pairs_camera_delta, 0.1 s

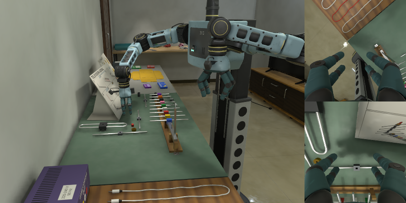R -142 45 1433, 10 94 33, -7 -32 94, 82, tips 18 -49 131, 19 49 131, -19 49 131, -19 -49 131. L 220 -29 871, 3 95 32, -82 -16 55, 50, tips 19 33 131, 19 -33 131, -19 -33 131, -19 33 131. Base. Camera 579, -1 -94 -33

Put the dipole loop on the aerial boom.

R: position x=-2 y=+3 z=-6 rotation rx=+0.5 ry=+0.0 rz=-0.2 grip=+1 thumb thumb_x=+0 thumb_y=+0 thumb_z=+0 index index_x=+0 index_y=+0 index_z=+0 middle middle_x=+0 middle_y=+0 middle_z=+0 ring ring_x=+0 ring_y=+0 ring_z=+0 | L: position x=-3 y=+7 z=-7 rotation rx=+0.6 ry=+0.0 rz=-0.2 grip=-1 thumb thumb_x=+0 thumb_y=+1 thumb_z=+0 index index_x=+0 index_y=+0 index_z=+0 middle middle_x=+0 middle_y=+0 middle_z=+0 ring ring_x=+0 ring_y=+0 ring_z=+0 | base forward=+27 left=+38 turn_left=-0.2
